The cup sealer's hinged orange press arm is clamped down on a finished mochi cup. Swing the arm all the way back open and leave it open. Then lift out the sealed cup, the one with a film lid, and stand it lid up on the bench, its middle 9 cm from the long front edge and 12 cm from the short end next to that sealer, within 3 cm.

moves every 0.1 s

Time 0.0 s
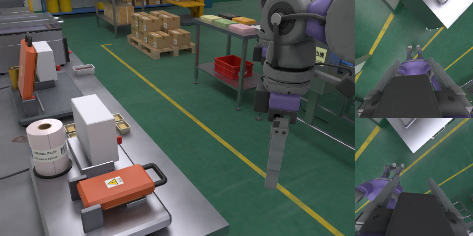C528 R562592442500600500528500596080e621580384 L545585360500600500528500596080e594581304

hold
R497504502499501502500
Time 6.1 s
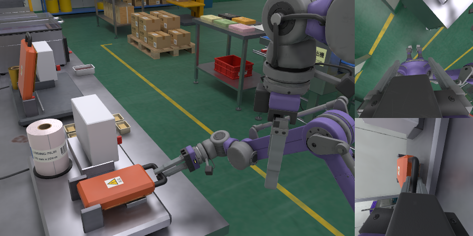C528 R488673470410533471530594516018e596601418 L545585360500600500528500596080e594581304

R501486500
R500477499
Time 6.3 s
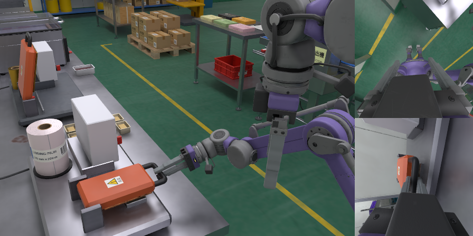C528 R488673470410534471531594517018e597600417 L545585360500600500528500596080e594581304

R498469498
R495460497
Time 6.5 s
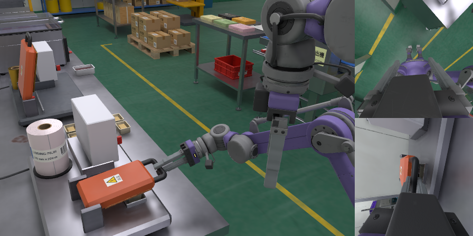C528 R488666470411535471531594517018e598598415 L545585360500600500528500596080e594581304

R491454495
R487452492
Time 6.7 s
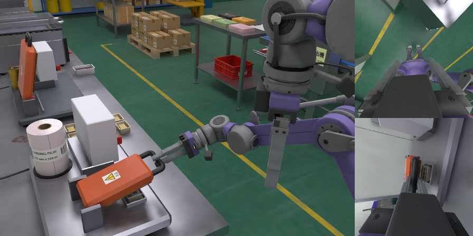C528 R487659469411535471531594517018e600596412 L545585360500600500528500596080e594581304

R482451490499500501505
R478452487
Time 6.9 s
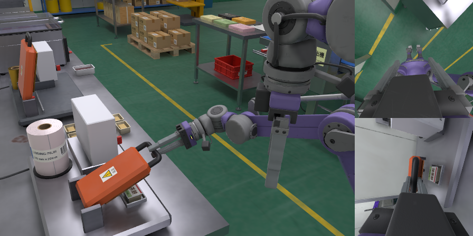C528 R484649468411535472531593517017e601593409 L545585360500600500528500596080e594581304

R474454485
R471457483
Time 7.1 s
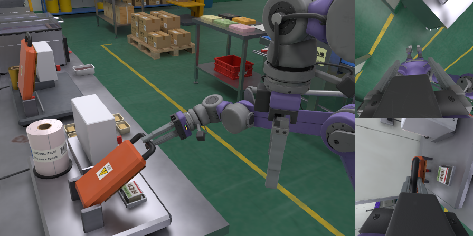C528 R480639465411536471532593517018e601592407 L545585360500600500528500596080e594581304

R468460482
R465463481
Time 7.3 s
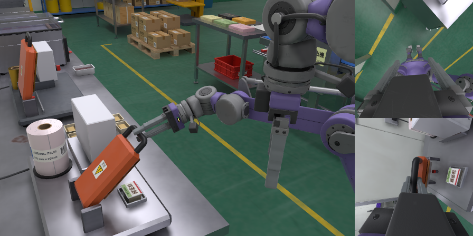C528 R472629461411535471532593517017e600593406 L545585360500600500528500596080e594581304

R463466480
R463471480
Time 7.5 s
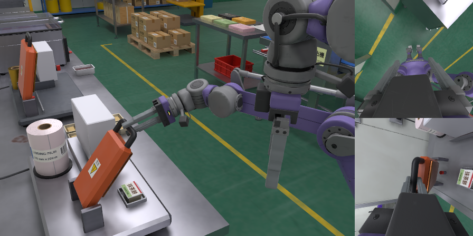C528 R465621457411535471532593516017e598594405 L545585360500600500528500596080e594581304

R465476481
R470482483
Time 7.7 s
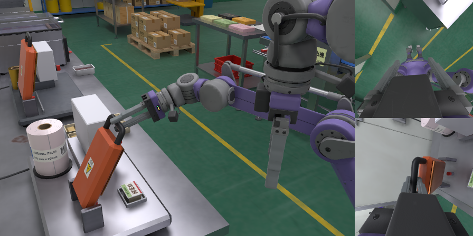C528 R458616454411535471532593516018e594596406 L545585360500600500528500596080e594581304

R475487486
R478490488
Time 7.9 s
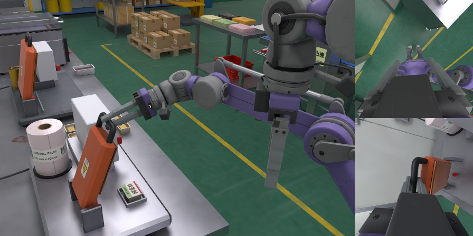C528 R453613451411535472532593516018e591599406 L545585360500600500528500596080e594581304

R479492488
R482493490
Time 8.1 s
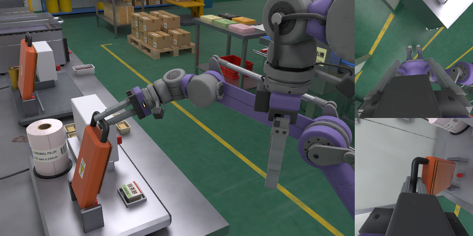C528 R450612449411535471532593516018e588601407 L545585360500600500528500596080e594581304

R486495492
R491497495
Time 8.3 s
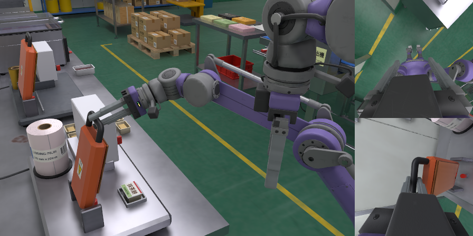C528 R446611447411535471532593516018e586603407 L545585360500600500528500596080e594581304

hold
hold
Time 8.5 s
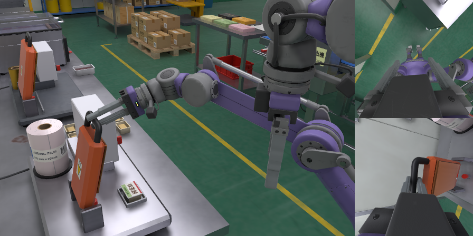C528 R445611447411535471531594516018e586603407 L545585360500600500528500596080e594581304

hold
R500500500500500500500
hold
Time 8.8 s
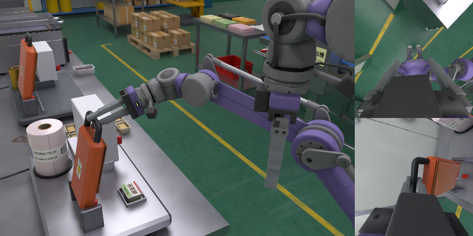C528 R445611447411535471531594516018e586603407 L545585360500600500528500596080e594581304

hold
hold
R500500500500500500522
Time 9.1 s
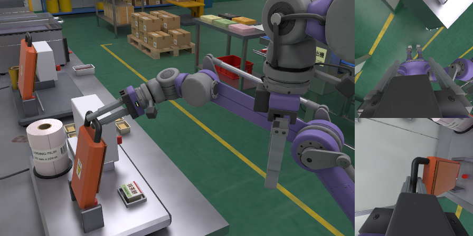C528 R445611447411535471531594516018e586603407 L545585360500600500528500596080e594581304

hold
hold
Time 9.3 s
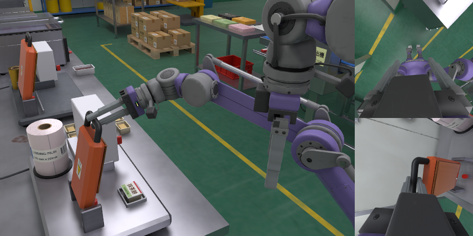C528 R445611447411535471531594516022e586603407 L545585360500600500528500596080e594581304

hold
hold
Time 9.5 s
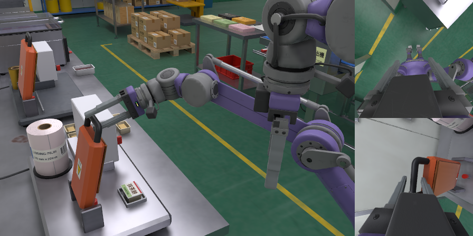C528 R445611447411535471531594516040e586603407 L545585360500600500528500596080e594581304

hold
R503498501
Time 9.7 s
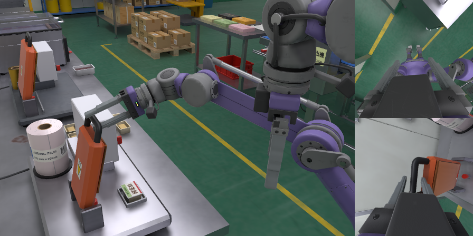C528 R445611447411535471531594516040e586603407 L545585360500600500528500596080e594581304

R512495503500500501500
R522495507501500500508
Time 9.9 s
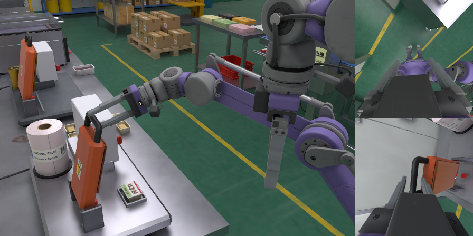C528 R449609448410534471531594516040e588601407 L545585360500600500528500596080e594581304

R530502513503500496500
R532513515506500491510
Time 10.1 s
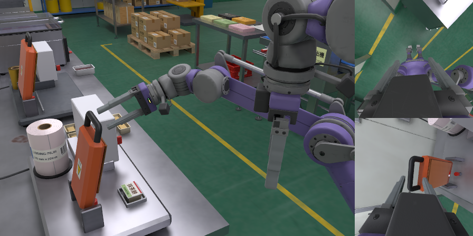C528 R456610451412539473535592519053e592598406 L545585360500600500528500596080e594581304

R526526515508500486500
R521534514509500484507
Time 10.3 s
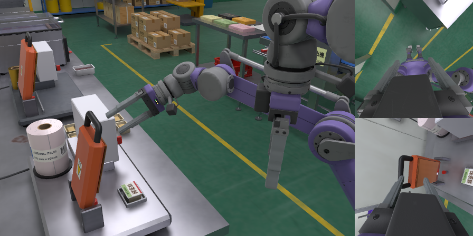C528 R461617454417550475544586525060e594596405 L545585360500600500528500596080e594581304

R519537515509500483500
R518537514510501483504
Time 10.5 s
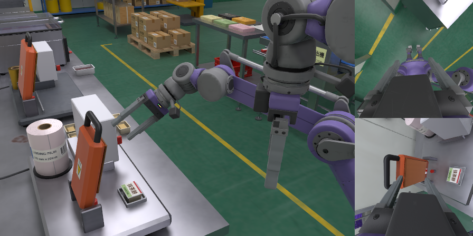C528 R465625457424561479555578530065e594596406 L545585360500600500528500596080e594581304

R516536512510501483500
R513536509510500483503
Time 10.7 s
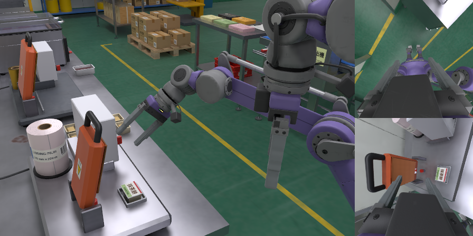C528 R469633459432571485564569535068e593597406 L545585360500600500528500596080e594581304

R510537507510500483500
R507538505510501483500
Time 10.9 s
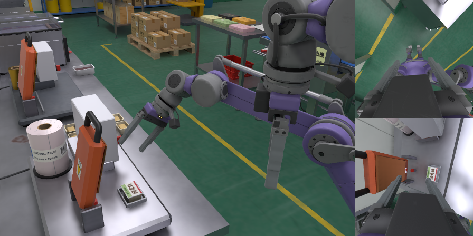C528 R470641461441580490572557540068e591598406 L545585360500600500528500596080e594581304

R505537502509501483500
R502537499509500483500
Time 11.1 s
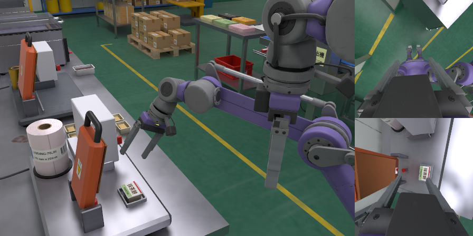C528 R471649461451587496578545543068e588600406 L545585360500600500528500596080e594581304

R499537498510500483500
R497537497510501483503
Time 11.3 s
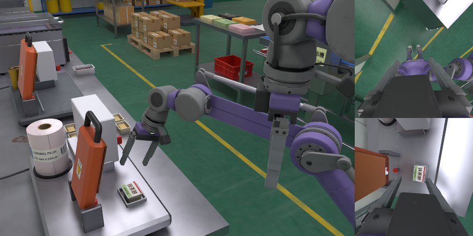C528 R471657460463593503583532546068e584604406 L545585360500600500528500596080e594581304

R496536496510501483500
R497532497509500485500
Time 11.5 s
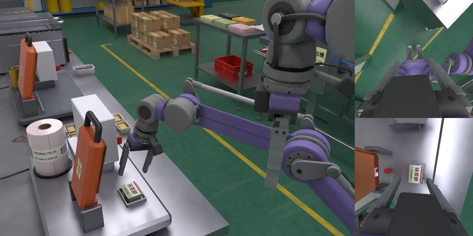C528 R470665460474596510586518547071e579608405 L545585360500600500528500596080e594581304

R498525498507500489500
R499516498504500492500
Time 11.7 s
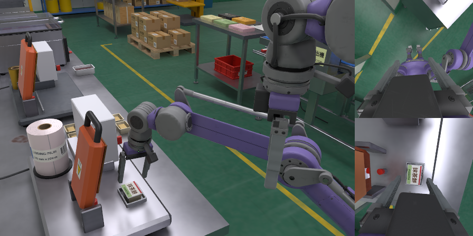C528 R470670459482597514587510548071e575613405 L545585360500600500528500596080e594581304

R499508499502500496500
R500503500
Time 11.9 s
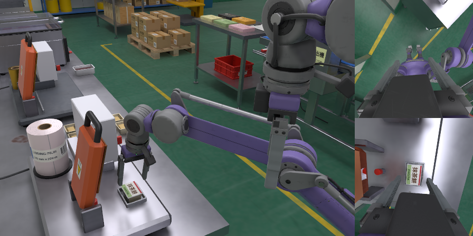C528 R470671459484598515588507548071e573615405 L545585360500600500528500596080e594581304

hold
hold
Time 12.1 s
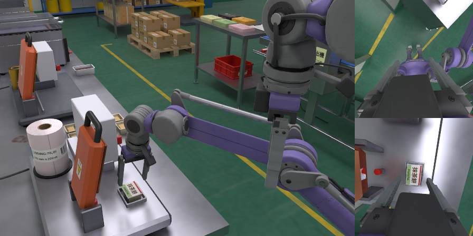C528 R470671459484598515588507548071e573615405 L545585360500600500528500596080e594581304

R498508500501500497500
R497516500503500495497
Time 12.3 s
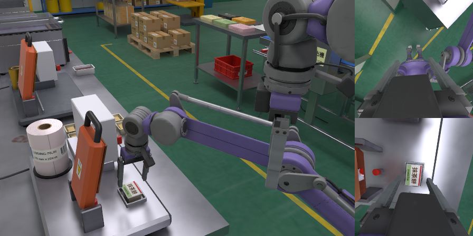C528 R469673459486598516588504548071e572616405 L545585360500600500528500596080e594581303

R497521500503500496500
R498521501502500497500
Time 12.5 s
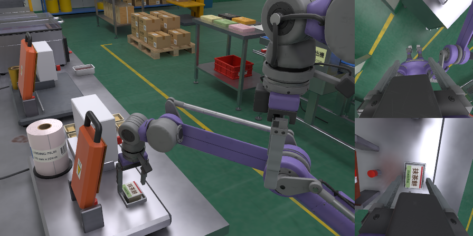C528 R469678459489598518588501548068e570619405 L545585360500600500528500596080e594581304

R500519501
R500515500
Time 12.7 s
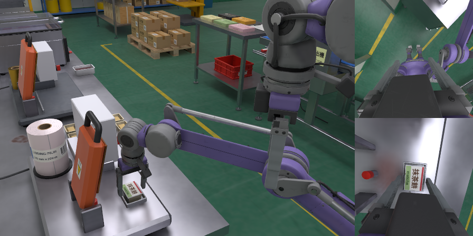C528 R469682459490598519588500548068e570620405 L545585360500600500528500596080e594581304

R500508500
hold
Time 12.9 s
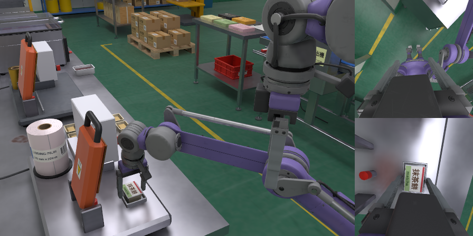C528 R469683459490598519588500548068e570620405 L545585360500600500528500596080e594581304

hold
R500500500500500500497
hold
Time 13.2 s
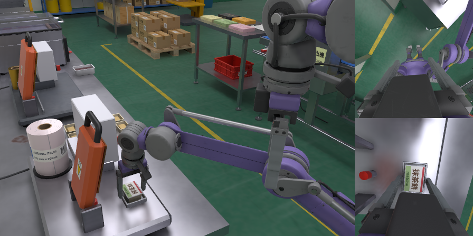C528 R469683459490598519588500548068e570620405 L545585360500600500528500596080e594581304

R500501500
R500501500500500500497
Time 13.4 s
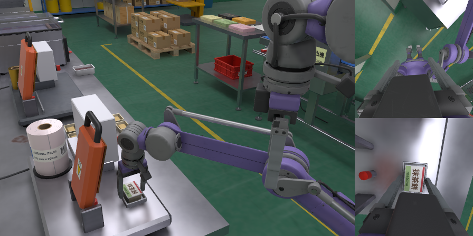C528 R469683459490598519588500548062e570620405 L545585360500600500528500596080e594581304

R500500500
R500500500500500500497
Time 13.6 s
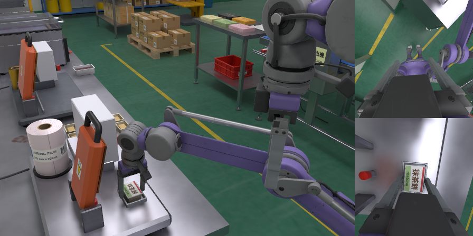C528 R469683459490598519588500548059e570620405 L545585360500600500528500596080e594581304

hold
R500500500500500500497
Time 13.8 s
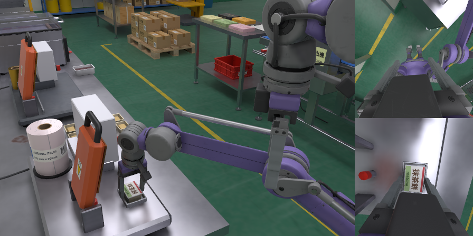C528 R469683459490598519588500548056e570620405 L545585360500600500528500596080e594581304

hold
R500500500500500500497
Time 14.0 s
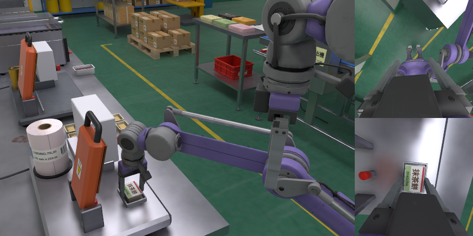C528 R469683459490598519588500548053e570620405 L545585360500600500528500596080e594581304

hold
R500500500500500500497
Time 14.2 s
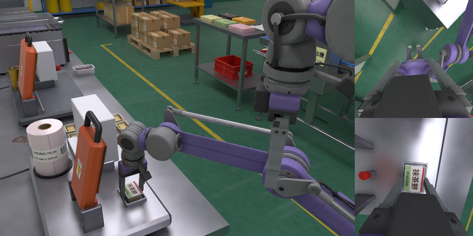C528 R469683459490598519588500548051e570620405 L545585360500600500528500596080e594581304

hold
R500500500500500500497
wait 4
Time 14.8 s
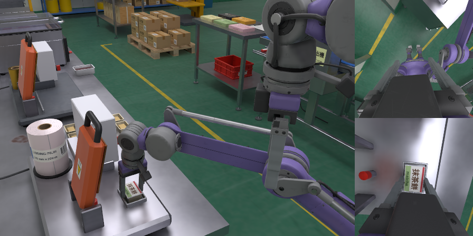C528 R469683459490598519588500548051e570620405 L545585360500600500528500596080e594581304

R500489500
R501479500
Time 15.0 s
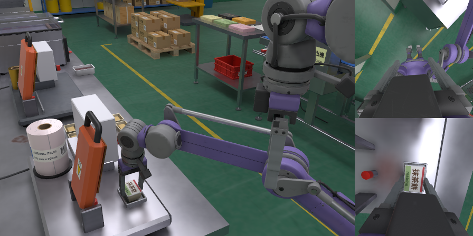C528 R469680459490598519588500548051e570620405 L545585360500600500528500596080e594581304

R506478500
R510483501
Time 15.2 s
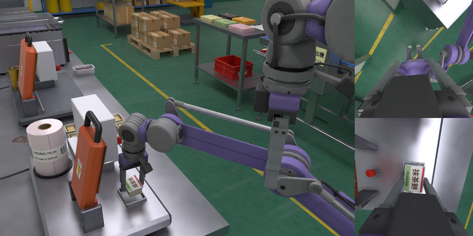C528 R470676459490598519588500548051e570619405 L545585360500600500528500596080e594581304

R508490501
hold
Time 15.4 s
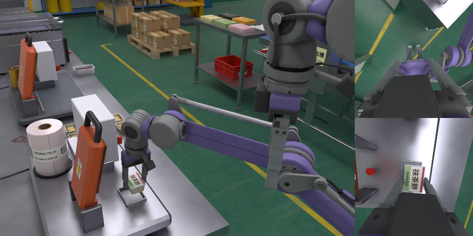C528 R472674459490598519588500548051e572616404 L545585360500600500528500596080e594581304

hold
hold
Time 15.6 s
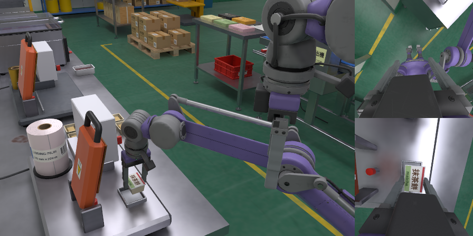C528 R471674459490598519588500548051e572616404 L545585360500600500528500596080e594581304

R510500500
R522500500
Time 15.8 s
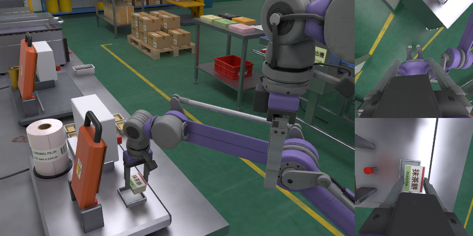C528 R474674460490598519588500548051e574614404 L545585360500600500528500596080e594581304

R535499500
R543499500
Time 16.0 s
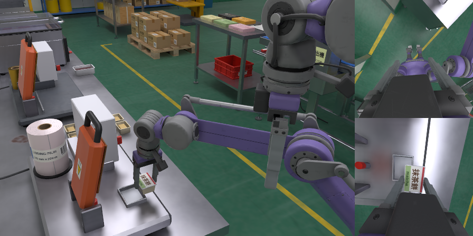C528 R482674459490598519588500548051e580606402 L545585360500600500528500596080e594581304

R548500500
R550502500
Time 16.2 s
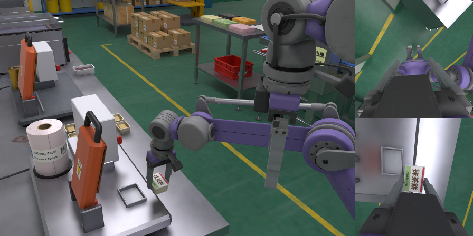C528 R493674459489598519588500548051e588598399 L545585360500600500528500596080e594581304

R549507500
R545514500
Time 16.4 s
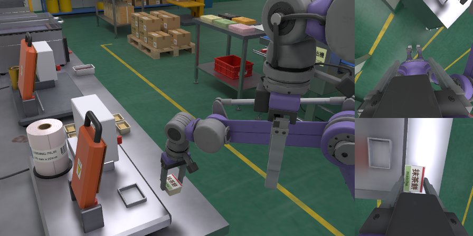C528 R504676459489598519588500548051e596592397 L545585360500600500528500596080e594581304

R535525500
R525534500
